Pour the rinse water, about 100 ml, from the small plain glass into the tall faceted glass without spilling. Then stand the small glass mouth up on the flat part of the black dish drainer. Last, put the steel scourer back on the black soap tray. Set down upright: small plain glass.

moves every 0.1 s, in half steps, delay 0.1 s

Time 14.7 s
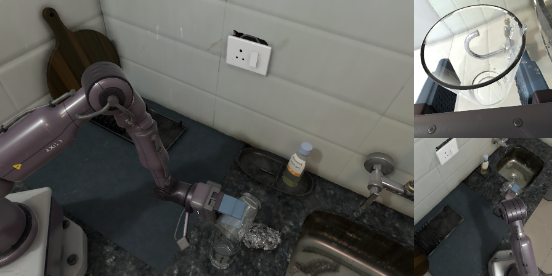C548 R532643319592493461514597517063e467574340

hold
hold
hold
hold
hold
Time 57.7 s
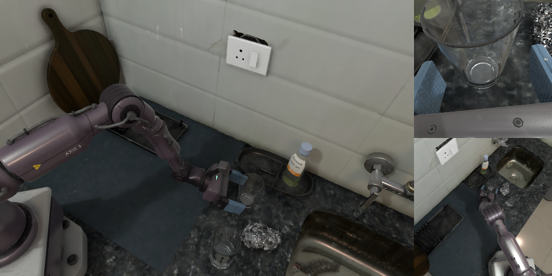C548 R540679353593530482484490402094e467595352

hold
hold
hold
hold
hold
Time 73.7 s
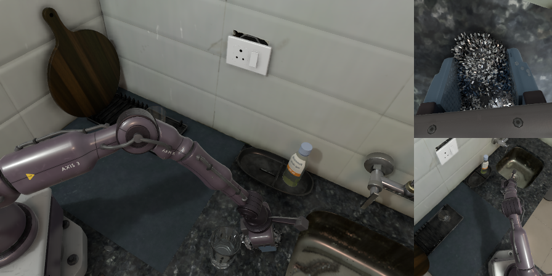C548 R555684324541591498496500400048e477593335

R500500502500500500497
hold
R500500500500500500497
hold
R500500500500500500497
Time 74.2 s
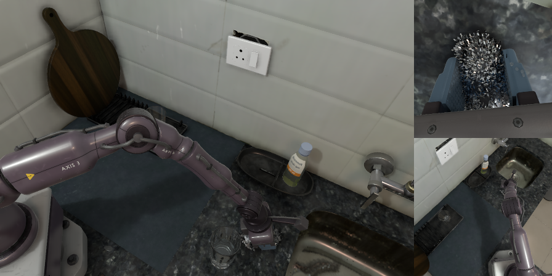C548 R555684324541591498496500400043e477593335

hold
R500500500500500500497
hold
hold
hold
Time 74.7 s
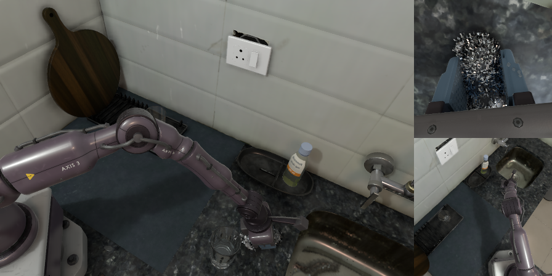C548 R555684324541591498496500400038e477593335

hold
hold
R500488502500500500497
R502472509500500500496
R505456532500498498500
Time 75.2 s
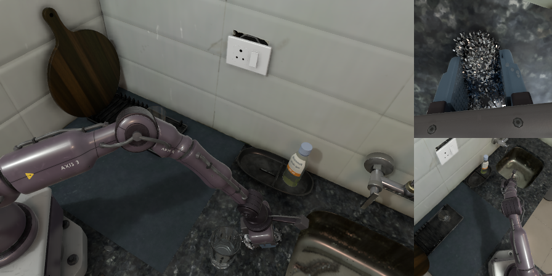C548 R555682324541591498496500400035e477593335

R508446553501494496500
R510450577502484492500
R513460590503476486500
R513472598504472483500
R515480598505468481500
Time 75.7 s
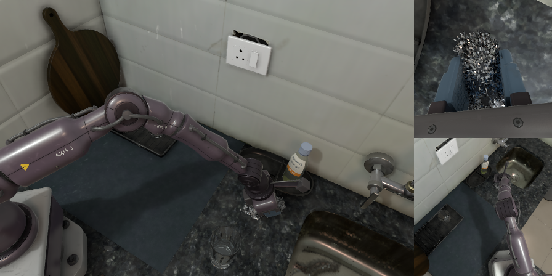C548 R558670343548588506510502401035e472587341

R515488600505466481500
R515496600505468481500
R515504600504470483500
R517512599504472483500
R517524591503480486500
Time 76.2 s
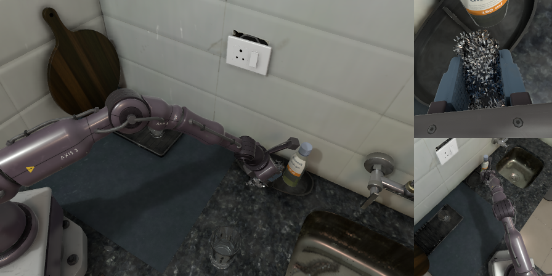C548 R562669371558578525539501408035e472590343

R514532578504488493500
R511538558
R509540537
R505534520500500500500
R502522509
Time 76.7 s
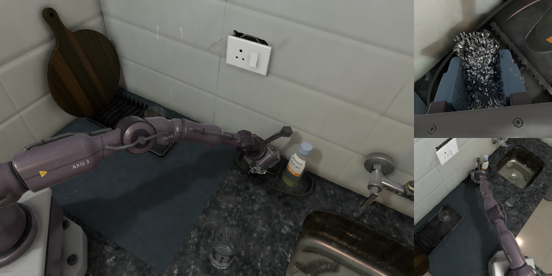C548 R565678388559574531547500412035e472611348

R501510502
hold
R500502498
hold
hold
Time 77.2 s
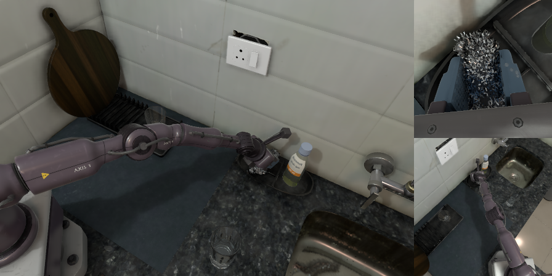C548 R566680388559574531547500412035e472615347

hold
R500500500500500500533
hold
hold
hold
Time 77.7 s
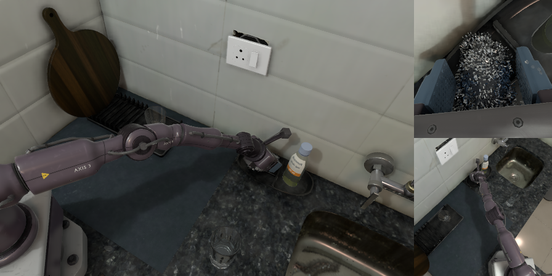C548 R565680388559574531547500412067e472615347

R499494498
R497484497
R493464496
R483442492
R474428488500500500510e487392503
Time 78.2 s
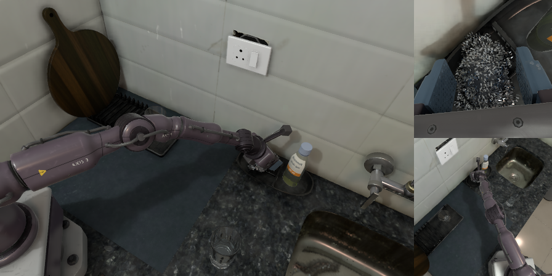C548 R564674387559574531547500412068e472609348

R465422483e481388493
R463426481500500502516e478400489
R465438483
R473456485
R482472489
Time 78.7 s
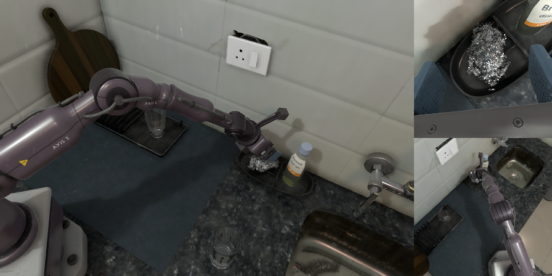C548 R555655383559574532547500412093e466582347

R491486494
R497494497
hold
R500500500
hold
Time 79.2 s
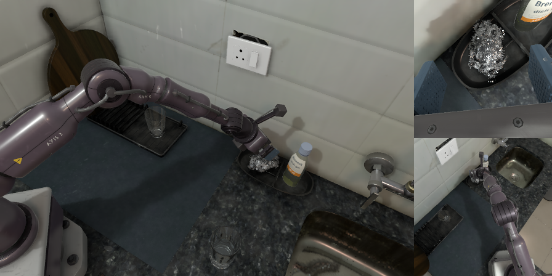C548 R553652382559574531547500412093e464576345

hold
hold
hold
hold
hold
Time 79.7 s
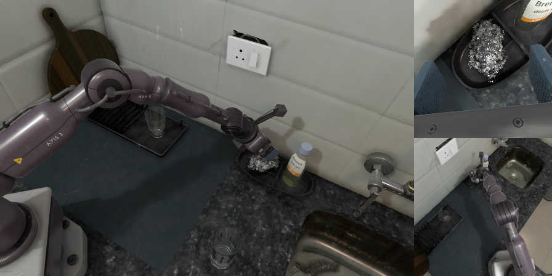C548 R553653382559574531547500412093e464576346

hold
hold
hold
hold
hold
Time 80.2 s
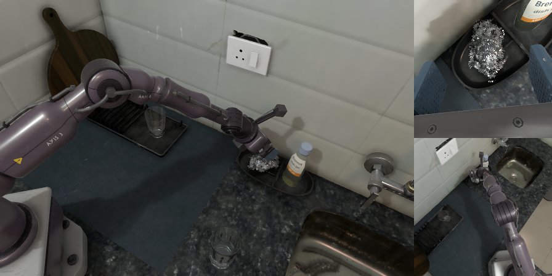C548 R553653382559574531547500412093e464576346

hold
hold
hold
hold
hold
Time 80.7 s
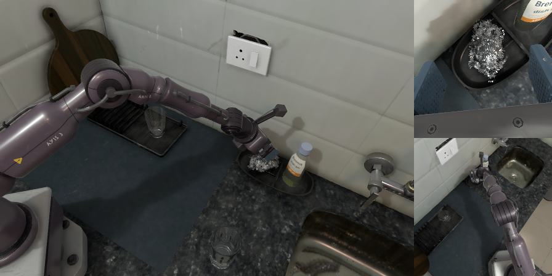C548 R553653382559574531547500412093e464576346

done
